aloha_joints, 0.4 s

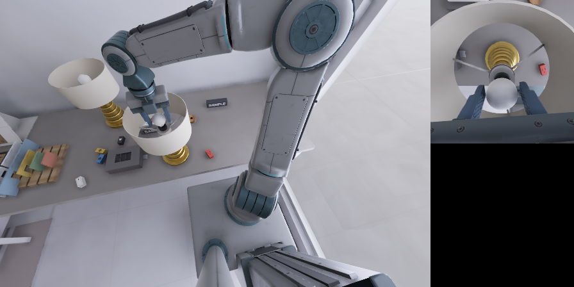R joints 33 26 94 110 -28 74 -116, 360 258 264, 0 0 -100, 10 -100 0, 54. Torso joints 481. Base. Head -12 59. Camera -10 136 657, 51 -11 -85, -21 -98 0
[0.577, 0.462, 1.632, 1.917, -0.481, 1.288, -2.033, 0.50, 0.481, 0.000, 0.000, 0.000, -0.216, 1.024]

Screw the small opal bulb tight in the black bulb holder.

[0.565, 0.494, 1.647, 1.914, -0.512, 1.309, -2.122, 0.48, 0.481, 0.000, 0.000, 0.000, -0.218, 1.021]
